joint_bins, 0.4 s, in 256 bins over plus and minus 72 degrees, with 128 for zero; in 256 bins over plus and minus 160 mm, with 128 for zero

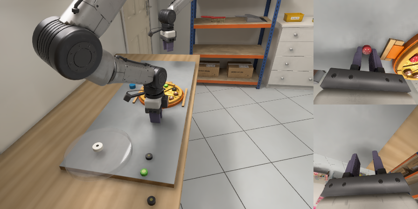R joints -5 69 -51 126 35 -65 19, 208 -341 127, 0 0 -100, 64 -77 0, 35. L joints 40 43 -125 117 14 -62 -68, 131 209 33, 0 0 -100, 5 -100 0, 21. Torso joints 581. Base. Camera -70 800 495, 26 -80 -54, -96 -27 -6

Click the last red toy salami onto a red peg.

128 128 128 128 128 128 128 95 129 129 128 131 128 126 128 32 128 128 128 128
